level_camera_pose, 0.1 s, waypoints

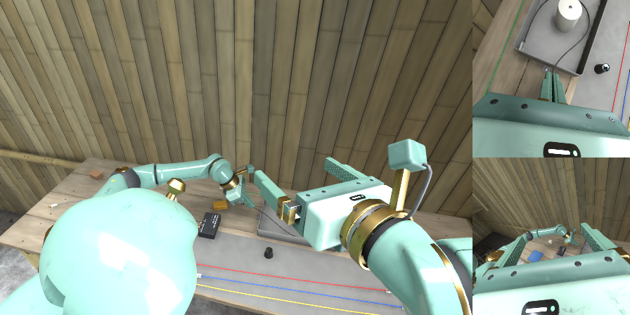R 88 254 287, -37 20 91, 93 10 36, 110. L 47 741 666, 56 83 -5, -7 -1 -100, 2. Camera 823, -1 62 79, 100 1 0
R522564322463520591593510536110 L512685416556583495493499400002

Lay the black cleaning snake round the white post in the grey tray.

R522564322463521590593510536110 L512688416556583495493499400000
